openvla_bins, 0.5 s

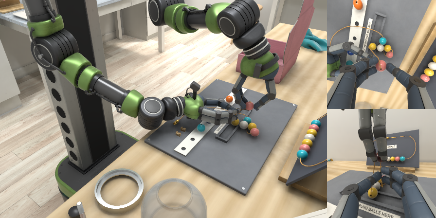R 199 10 765, 96 16 -23, -29 56 -78, 0, tips 0 -8 145, 12 7 146, -12 6 147. L 239 -16 731, 0 81 59, 91 24 -34, 16, tips 0 18 145, 12 -15 147, -12 -16 147. Base. Camera 523, 0 -81 -59

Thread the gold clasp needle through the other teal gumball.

128 128 128 128 128 128 0 128 128 128 128 128 128 128 128 128 128 128 128 128 128 128 63 128 138 129 128 117 129 128 118 129 128 128 128
